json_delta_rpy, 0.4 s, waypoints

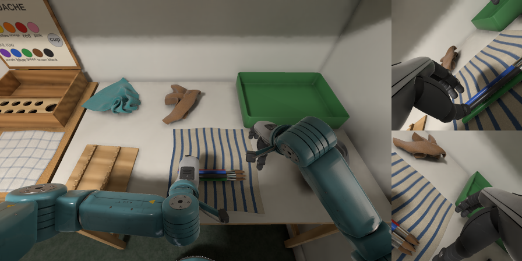R 432 -176 133, 1 0 -100, 100 0 1, 87, tips 15 -4 125, 21 97 126, 4 98 125. L 383 12 71, 29 0 -96, -96 0 -29, 22, tips 15 -28 125, 22 -66 125, 4 -66 125. Base. Head 0 52. Camera 137 0 596, 62 0 -78, 0 -100 0

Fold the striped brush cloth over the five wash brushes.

{"right": {"position": {"x": -26.3, "y": 10.3, "z": -19.6}, "rotation": {"roll": 0.0, "pitch": -0.5, "yaw": 0.3}, "grip": 0.62, "thumb": {"thumb_x": 0.0, "thumb_y": 15.0, "thumb_z": -0.2}, "index": {"index_x": 0.0, "index_y": -13.0, "index_z": -0.2}, "middle": {"middle_x": 0.0, "middle_y": -12.7, "middle_z": -0.2}}, "left": {"position": {"x": -11.5, "y": 16.2, "z": -1.5}, "rotation": {"roll": -0.1, "pitch": 4.7, "yaw": 0.4}, "grip": 0.27, "thumb": {"thumb_x": 0.0, "thumb_y": 2.1, "thumb_z": 0.0}, "index": {"index_x": 0.0, "index_y": -1.9, "index_z": 0.0}, "middle": {"middle_x": 0.0, "middle_y": -1.2, "middle_z": 0.0}}, "base": {"forward": 0.0, "left": -0.1, "turn_left": 0.0}}
